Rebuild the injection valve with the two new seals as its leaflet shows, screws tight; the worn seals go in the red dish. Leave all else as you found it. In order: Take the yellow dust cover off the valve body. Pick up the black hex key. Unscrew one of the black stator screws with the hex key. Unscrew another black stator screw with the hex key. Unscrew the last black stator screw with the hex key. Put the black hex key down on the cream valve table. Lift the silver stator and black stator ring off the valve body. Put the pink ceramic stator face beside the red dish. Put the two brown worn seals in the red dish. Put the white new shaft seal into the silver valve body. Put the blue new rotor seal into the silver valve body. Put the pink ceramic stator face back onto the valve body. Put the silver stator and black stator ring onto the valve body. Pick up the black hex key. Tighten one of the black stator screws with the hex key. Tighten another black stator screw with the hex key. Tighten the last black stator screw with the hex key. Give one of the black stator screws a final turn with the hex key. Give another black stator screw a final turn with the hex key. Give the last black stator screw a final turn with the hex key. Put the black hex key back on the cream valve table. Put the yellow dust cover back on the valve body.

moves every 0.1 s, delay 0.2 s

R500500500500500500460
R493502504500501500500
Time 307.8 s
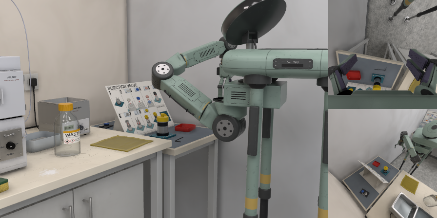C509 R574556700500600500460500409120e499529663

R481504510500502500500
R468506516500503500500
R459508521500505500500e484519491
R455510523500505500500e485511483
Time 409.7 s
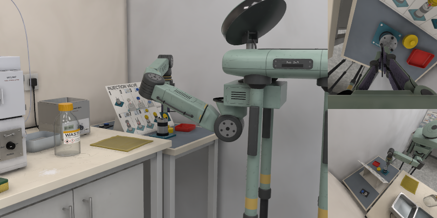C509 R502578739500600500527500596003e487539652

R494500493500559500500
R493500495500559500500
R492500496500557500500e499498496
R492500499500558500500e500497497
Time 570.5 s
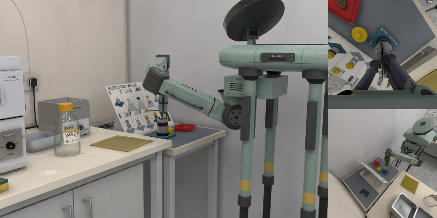C509 R499579745500600500520500402003e492534657

R507500494500442499500e500500495
R508500496500441499500e500500497
R508500498500443500500e501499499
R509500500500442500500e500500501
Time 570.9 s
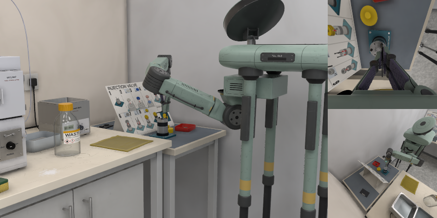C509 R501579742500600500588500452003e492533654

R509500502500442500500e500500503
R508500504500441500500e499501506
R507500505500442500500e499501507
R506500507500442500500e500499508
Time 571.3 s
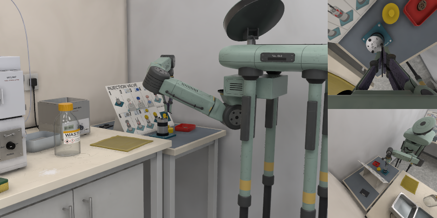C509 R505579743500600500593500536003e492533654

R504500508500442500500e499502509
R502500508500442500500e500500508
R501500508500441500500e499501509
R499500509500441500500e500499508
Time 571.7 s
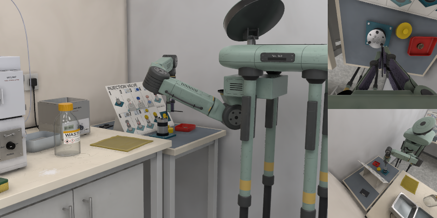C509 R507579746500600500534500594003e492533657

R497500508500444500500e498504508
R497500506500459500500e498505506
R498500503501477500500
R499500501500490500500
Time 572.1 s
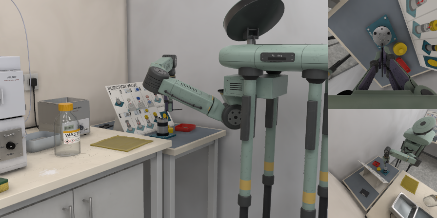C509 R507579749500600500453500588003e492533661

R500500500500497500500
hold
hold
R500501500
R500502500
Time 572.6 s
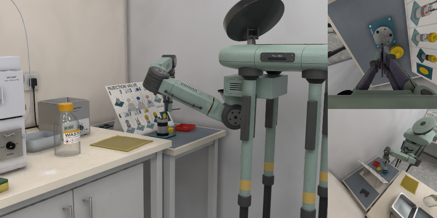C509 R506579750500600500442500581003e492533662

R500503500
R500504500
R500503500
hold
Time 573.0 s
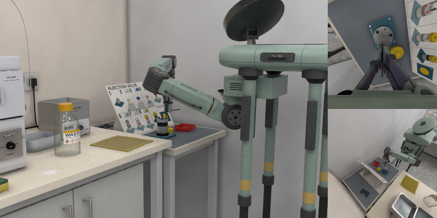C509 R506580750500600500442500581003e491534662

hold
R502500497500523500500
R503500494500545500500
R503500492500554500500
